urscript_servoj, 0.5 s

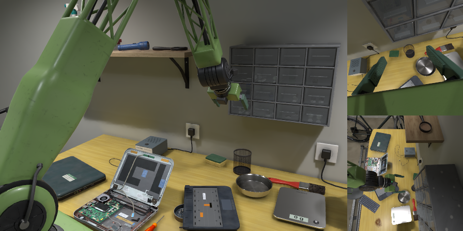R joints 8 32 123 155 25 14, 881 -73 378, 76 7 -64, 9 -100 0, 104. Torso joints 733. Base. Camera -112 -528 667, 76 58 -29, 59 -81 -4
servoj([0.1418, 0.5502, 2.1385, 2.7089, 0.4445, 0.2424])
rq_move(0)
set_torso([0.733])
set_base([0.000, 0.000, 0.0000])

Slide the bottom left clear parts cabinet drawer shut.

halt
